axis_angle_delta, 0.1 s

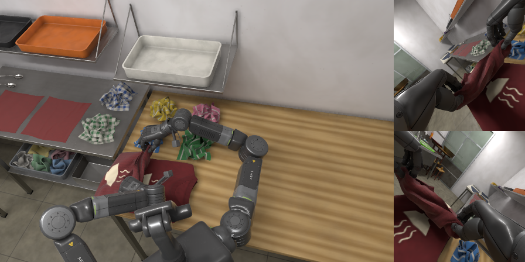R 595 -164 161, 18 28 -94, 51 80 33, 1, tips 25 42 122, 21 61 126, 5 56 124, -13 53 122, -28 54 109. L 455 -15 161, 31 12 -94, -89 -31 -33, 2, tips 12 -42 122, 22 -58 126, 4 -60 126, -13 -53 122, -28 -54 109. Base. Camera -270 46 1293, 56 -29 -78, -57 -82 -10

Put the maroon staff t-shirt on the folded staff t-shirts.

right position: -1.7 -1.5 -1.9; rotation: -0.79 0.61 0.00 1.5; gripper: 0.0; thumb: -0.6 1.9 -0.9; index: -0.1 -1.7 -0.6; middle: -0.1 -0.5 -0.2; little: 0.0 0.0 0.0
left position: -1.6 -1.5 -1.9; rotation: -0.54 0.77 -0.34 1.7; gripper: 0.1; thumb: 0.5 -2.0 -0.9; index: -0.2 1.4 -0.5; middle: 0.0 0.9 -0.4; ring: 0.0 0.0 -0.1
base: 0.0 0.0 0.0
